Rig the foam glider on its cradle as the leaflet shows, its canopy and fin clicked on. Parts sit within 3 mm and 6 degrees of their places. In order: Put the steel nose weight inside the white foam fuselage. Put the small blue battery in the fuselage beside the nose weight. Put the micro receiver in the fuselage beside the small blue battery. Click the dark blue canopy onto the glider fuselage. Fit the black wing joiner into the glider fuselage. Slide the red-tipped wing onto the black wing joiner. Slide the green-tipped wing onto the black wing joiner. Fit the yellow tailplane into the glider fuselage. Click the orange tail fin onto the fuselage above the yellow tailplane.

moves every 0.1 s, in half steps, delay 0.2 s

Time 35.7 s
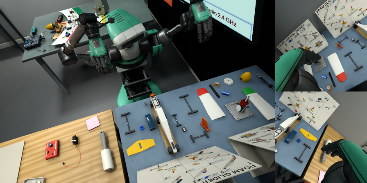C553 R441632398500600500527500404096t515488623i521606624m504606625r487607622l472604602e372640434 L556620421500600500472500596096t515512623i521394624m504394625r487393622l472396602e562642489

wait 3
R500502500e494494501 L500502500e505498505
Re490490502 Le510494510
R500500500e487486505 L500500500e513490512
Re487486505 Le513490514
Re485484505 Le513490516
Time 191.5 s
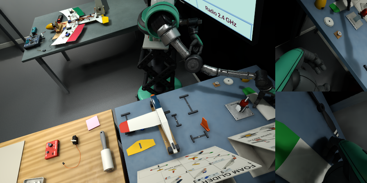C553 R654714367496590457596515523086t516481621i523580604m505584611r487578606l468569591e558662413 L571690465447550431417452529028t515475624i524432625m506432625r490460566l478461560e559689582

hold
Rt498509503
Rt497511503
hold
Rt498507501
Rt499508501
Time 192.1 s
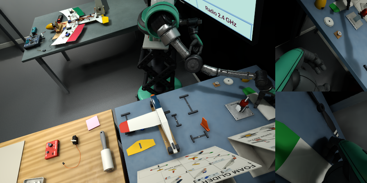C553 R654714367496590457596515523076t513490623i523580604m505584611r487578606l468569591e558662413 L571690465447550431417452529028t515475624i524432625m506432625r490460566l478461560e559689582

Rt500510501
Rt502513502
Rt504516502
Rt505517502
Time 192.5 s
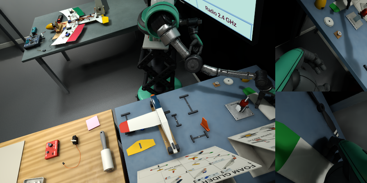C553 R654714367496590457596515523072t511495624i523581604m505584611r487578606l468569591e558662413 L571690465447550431417452529028t515475624i524432625m506432625r490460566l478461560e559689582

R500504500t507516502
Rt507514501
Rt508513501i500498500m500498499
hold
R502496500t508512501
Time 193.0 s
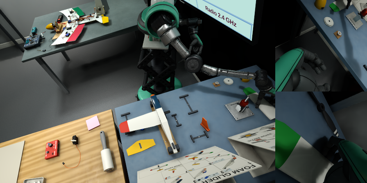C553 R654713367495590457596516523070t512499624i523582605m505585612r487578606l468569591e558662413 L571690465447550431417452529028t515475624i524432625m506432625r490460566l478461560e559689582

R502478502m501500500
R502462500t505510501i500497499m500501500
R500452500t497509501
R498460500t493510500
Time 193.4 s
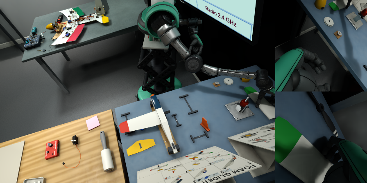C553 R654711367495590457596516523067t519502625i524584605m505584611r487578606l468569591e558661412 L571690465447550431417451529028t515475624i524432625m506432625r490460566l478461560e559689582

R500478500t492512500
Ri500495499
R500500500t501511500
hold
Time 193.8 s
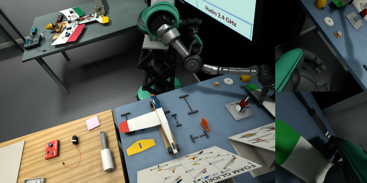C553 R654705367496590457596516523064t510505625i524583605m505584611r487578606l468569591e557660411 L571690465447550431417452529028t515475624i524432625m506432625r490460566l478461560e559689582

hold
hold
hold
R490496510
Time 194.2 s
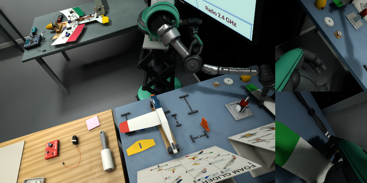C553 R654705367495590457596516523062t511507625i524583605m505584611r487578606l468569591e557660411 L571690465447550431417452529028t515475624i524432625m506432625r490460566l478461560e559689582

R480494521
R468490533
R461486541
R453484550
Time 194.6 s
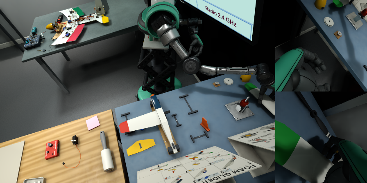C553 R651704371496590457596516523061t511508625i524582605m505584611r487578606l468569591e552664410 L571690465447550431417451529028t515475624i524432625m506432625r490460566l478461560e559689582

R446482556
R438480564500502500500
R435478569500506502500
R433480571500510502500
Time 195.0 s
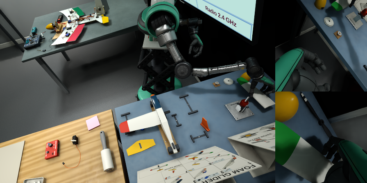C553 R641700382496590457596515523060t511509625i524582605m505584611r487578606l468569591e540669408 L571690465447549431417451529028t515475624i524432625m506432625r490460566l478461560e559689582

R433480569502516502500
R427484564502522502500
R421486553500526502500
R412496537500526502500e439518511
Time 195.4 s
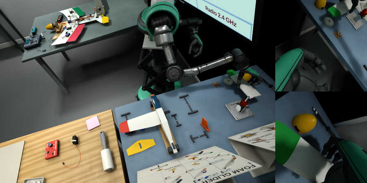C553 R627696396492590458598515514059t511509625i524582605m505584611r487578606l468569591e528673408 L571690465447550431417451529028t515475624i524432625m506432625r490460566l478461560e559689582

R406502519500528502500
R407514495500530502500
R409520474500530502500
R411526457500530502500
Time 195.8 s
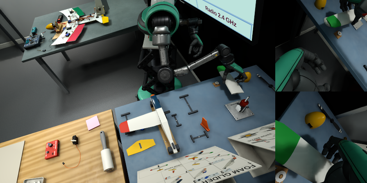C553 R609697402485590460599515495059t511509625i524582605m505584611r487578606l468569591e514676410 L571690465447549431417452529028t515475624i524432625m506432625r490460566l478461560e559689582

R412524451500528502500
R414522450500524502500
R412516451498522502500
R411512453498516502500
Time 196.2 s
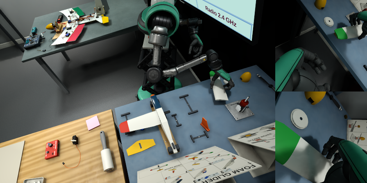C553 R591701393478591464596515477059t511509625i524582605m505584611r487578606l468569591e498676414 L571690465447550431417451529028t515475624i524432625m506432625r490460566l478461560e559689582

R409508455498512502500
R410504457
R410502457
R414502461
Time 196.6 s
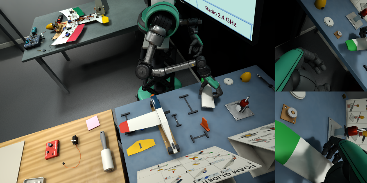C553 R573703384474590466594515469059t511510625i524581605m505584611r487578606l468569591e482674421 L571690465447550431417451529028t515475624i524432625m506432625r490460566l478461560e559689582

R421504465
R433506471
R442508477
R456510483500502500500
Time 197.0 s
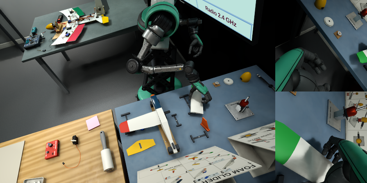C553 R558704377474590466594515469058t511510625i524581605m505584611r487578606l468569591e470670430 L571690465447550431417452529028t515475624i524432625m506432625r490460566l478461560e559689582

R465510489
R480506494
hold
hold
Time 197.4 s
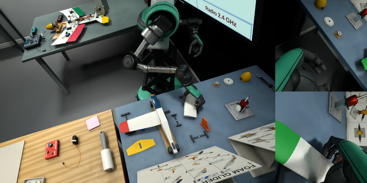C553 R550706375474590466594515469058t511510625i524581605m505584611r487578606l468569591e466668435 L571690465447550431417452529028t515475624i524432625m506432625r490460566l478461560e559689582

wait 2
R500516500
R500532500
R500536500
R500526500
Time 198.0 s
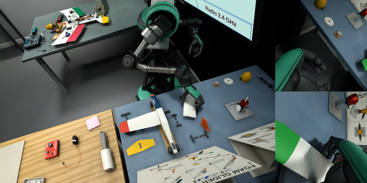C553 R550708375474590466594516469058t511510625i524581605m505584611r487578606l468569591e466668436 L571690465447550431417452529028t515475624i524432625m506432625r490460566l478461560e559689582

R500514500
Rt507508500
Rt510511500
Rt509512500
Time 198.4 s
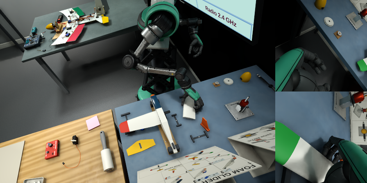C553 R550711375474590465594515469059t511509625i524581604m504584610r487578606l468569591e466669437 L571690465447549431417452529028t515475624i524432625m506432625r490460566l478461560e559689582

hold
R498504500500500502500t506497501i500500501m500499499
Rt505493501i500500501
Rt504492500
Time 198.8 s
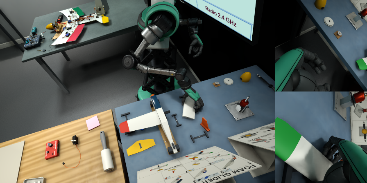C553 R550712375474590465594515469057t518511625i524581604m504585611r487578606l468569591e466669437 L571690465447550431417452529028t515475624i524432625m506432625r490460566l478461560e559689582

Rt502490500
Rt499489499
Rt497489498
Rt496486496
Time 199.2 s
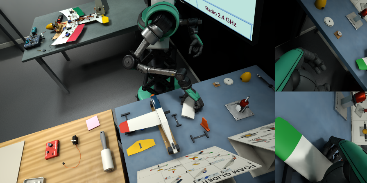C553 R550712375473590466594516469068t521500626i524581605m504584610r487578606l468569591e466669437 L571690465447550431417451529028t515475624i524432625m506432625r490460566l478461560e559689582

Rt500488497
Rt502492498
Rt503496499
hold
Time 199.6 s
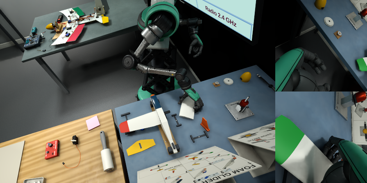C553 R550712375473590466594516469083t519485622i524581605m504584610r487578606l468569591e466669437 L571690465447550431417452529028t515475624i524432625m506432625r490460566l478461560e559689582

hold
hold
hold
hold
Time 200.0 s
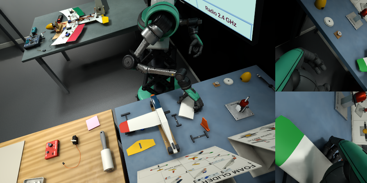C553 R550712375474590466594516469085t521483621i524581605m504584610r487578606l468569591e466669437 L571690465447550431417452529028t515475624i524432625m506432625r490460566l478461560e559689582

R504500499
R510500498
R512500498
R509498496
R505484497
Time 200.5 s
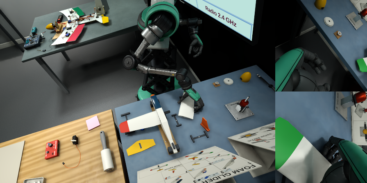C553 R552712374473590466594516469085t521483621i524581605m504584610r487578606l468569591e467670436 L571690465447550431417452529028t515475624i524432625m506432625r490460566l478461560e559689582

R504466499
R502444500502500498500
R504428497503498495500
R512408489511496485500
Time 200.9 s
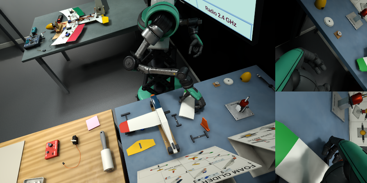C553 R552706374474590466594515469085t521483621i524581605m504584610r487578606l468569591e468669434 L571690465447550431417452529028t515475624i524432625m506432625r490460566l478461560e559689582

R521398483521494475500
R524402479525494472500
R524414477523494475500
R523434481515496485500
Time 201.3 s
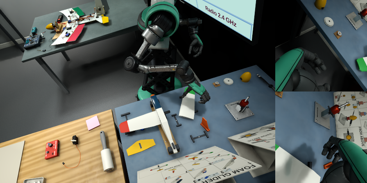C553 R556688372488596476596505473085t521483621i524581605m504584610r487578606l468569591e471668428 L571690465447550431417452529028t515475624i524432625m506432625r490460566l478461560e559689582

R520450486509498492500
R511474494
R504490497
hold
